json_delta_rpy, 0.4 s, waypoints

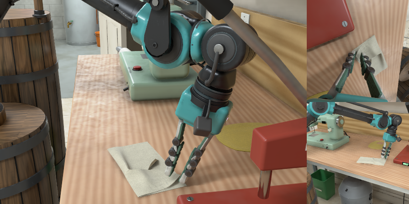R 719 491 34, -16 -26 -95, -51 -80 31, 17. Camera 1287 345 392, -92 16 -36, 17 99 0

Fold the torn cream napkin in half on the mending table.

{"arm": {"position": {"x": -0.6, "y": 0.3, "z": 13.6}, "rotation": {"roll": 10.3, "pitch": -6.4, "yaw": 0.4}, "grip": 0.36}}
